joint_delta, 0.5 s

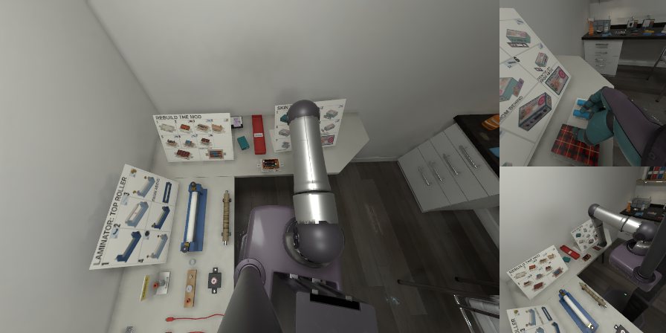R joints -9 81 -15 102 34 -45 72, 561 -120 886, 63 11 -76, 18 -98 0, 19, tips 15 22 125, 15 68 126, 6 43 74, -10 41 66, -22 39 59. Torso joints 904. Base. Camera 5 163 1769, 45 7 -89, 16 -99 0

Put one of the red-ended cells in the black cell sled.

R529495456475452604449493t499503500i500496500m500500500r500500500l501500500 T499 B500500500
